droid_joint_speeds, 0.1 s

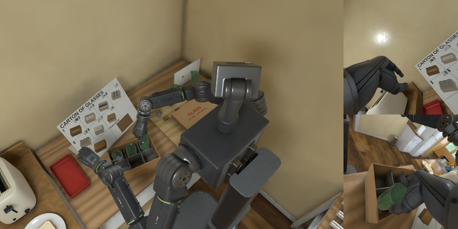R joints 59 8 -81 71 94 -65 -67, 438 94 1010, 0 0 -100, -49 87 0, 35, tips 12 5 105, 12 69 105, 5 38 52, -9 35 48, -18 35 43. L joints -23 31 16 129 -3 -33 37, 473 378 1157, 69 14 -71, -69 -15 -71, 9, tips 13 -24 104, 13 -55 105, 6 -37 62, -9 -34 56, -18 -33 50. Torso joints 933. Base. Camera -174 449 2173, 44 -40 -81, -67 -74 0

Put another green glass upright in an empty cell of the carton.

[-0.18, -0.12, -0.01, -0.35, -0.03, 0.09, -0.29, 0.75, 0.000, 0.000, 0.000, 0.000, 0.000, 0.000, 0.000, 0.000, 0.000, 0.000, 0.000, 0.000, 0.000, 0.000, 0.000, 0.00, 0.00, 0.00, 0.00, 0.00, 0.00, 0.00, 0.89, 0.000, 0.000, 0.000, 0.000, 0.000, 0.000, 0.000, 0.000, 0.000, 0.000, 0.000, 0.000, 0.000, 0.000, 0.000, 0.000, 0.000, 0.000, 0.00]
